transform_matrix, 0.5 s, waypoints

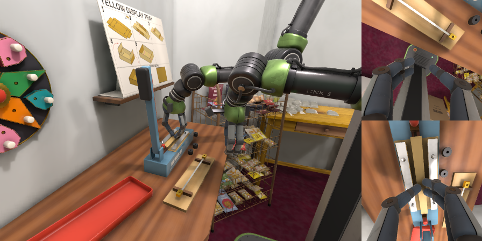R 537 12 82, -4 0 -100, -100 0 4, 2, tips 0 -9 145, 12 10 147, -12 10 147. L 316 107 118, 0 0 -100, 32 -95 0, 30, tips 0 24 145, 12 -23 146, -12 -23 146. Base. Camera 296 620 382, 31 -88 -35, -94 -34 2
right matrix: -0.005 -0.999 -0.036 0.537 -1.000 0.005 -0.001 0.012 0.001 0.036 -0.999 0.082; gripper: 0.002; thumb: 0.000 -0.009 0.145; index: 0.012 0.010 0.147; middle: -0.012 0.010 0.147
left matrix: 0.947 0.321 -0.003 0.316 0.321 -0.947 0.000 0.107 -0.002 -0.001 -1.000 0.118; gripper: 0.030; thumb: 0.000 0.024 0.145; index: 0.012 -0.023 0.146; middle: -0.012 -0.023 0.146
base: 0.000 0.000 0.000

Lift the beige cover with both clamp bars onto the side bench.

right matrix: -0.004 -0.999 -0.034 0.534 -1.000 0.004 0.001 0.009 -0.001 0.034 -0.999 0.121; gripper: 0.000; thumb: 0.000 -0.002 0.142; index: 0.012 0.003 0.145; middle: -0.012 0.004 0.144
left matrix: 0.947 0.321 -0.002 0.315 0.321 -0.947 0.000 0.107 -0.002 -0.001 -1.000 0.118
